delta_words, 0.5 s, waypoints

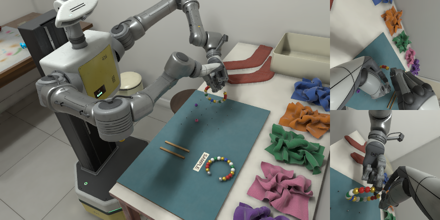R 164 647 867, 47 87 -17, 76 -30 57, 0, tips 18 40 122, 19 64 123, 7 48 68, -12 46 60. L 135 648 891, -45 7 -89, -55 -81 21, 1, tips 17 -38 134, 17 -63 135, 7 -49 68, -11 -47 60. Camera 786, -7 65 76, 99 11 0

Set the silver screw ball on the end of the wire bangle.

R right 8 down 14 near 3 tipaway 1 tipleft 1t500507498i502493497m500500500r500500500 L right 0 close 1t507486495i503517493m500500500r500500500
